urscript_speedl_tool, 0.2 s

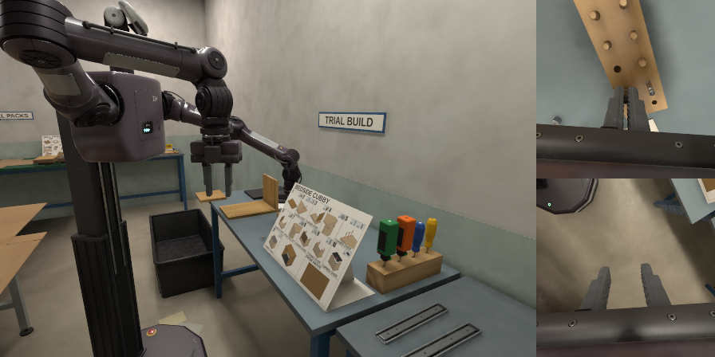R -120 190 633, 0 100 0, 100 0 -9, 36. L 102 486 1196, -1 100 0, 100 1 -9, 4. Base. Camera 556, 0 24 97, 100 0 0

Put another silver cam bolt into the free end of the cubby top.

speedl(in_tool([0.000, 0.000, 0.000, 0.00, 0.00, 0.00]), a=5) # right
rq_move(172) # right
speedl(in_tool([-0.003, -0.006, -0.079, 0.00, 0.00, 0.00]), a=5) # left
rq_move(255) # left
set_base([0.000, 0.000, 0.00])
